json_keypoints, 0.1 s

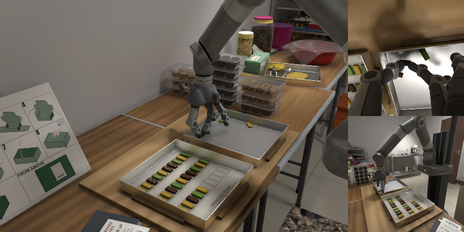R 595 76 58, 0 1 -100, -2 -100 -1, 8, tips 0 -16 175, 30 106 171, 0 15 177, -30 106 170. Camera -60 897 608, 63 -65 -43, -72 -69 -1
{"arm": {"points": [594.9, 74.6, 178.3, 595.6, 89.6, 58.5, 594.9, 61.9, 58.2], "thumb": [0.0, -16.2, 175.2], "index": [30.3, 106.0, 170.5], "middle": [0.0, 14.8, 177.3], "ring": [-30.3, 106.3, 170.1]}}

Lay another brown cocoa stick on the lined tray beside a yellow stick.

{"arm": {"points": [595.6, 74.5, 181.5, 596.0, 85.5, 61.6, 595.5, 65.5, 61.4], "thumb": [0.0, -11.9, 173.7], "index": [30.3, 98.0, 175.5], "middle": [0.0, 8.3, 174.8], "ring": [-30.3, 98.3, 175.1]}}
